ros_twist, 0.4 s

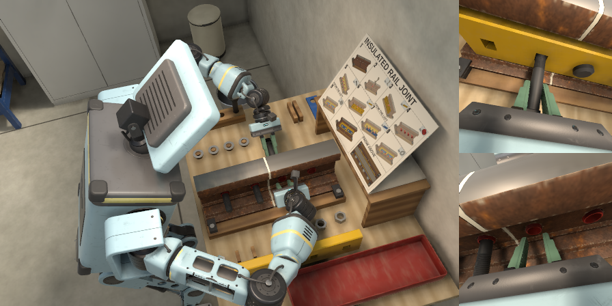R 514 -30 98, -1 81 -58, 100 1 0, 30. L 512 120 102, 1 -71 -70, -100 -2 1, 23. Base. Camera 292 -763 1316, 5 61 -79, 97 -23 -12

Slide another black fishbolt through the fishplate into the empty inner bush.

right_twist: {linear: {x: 0.000, y: 0.014, z: -0.003}, angular: {x: 0.00, y: 0.00, z: 0.00}}
right_gripper: {position: 0.030}
left_twist: {linear: {x: -0.002, y: -0.099, z: 0.002}, angular: {x: 0.00, y: 0.00, z: 0.00}}
left_gripper: {position: 0.009}
cmd_vel: {linear: {x: 0.000, y: 0.000}, angular: {z: 0.000}}
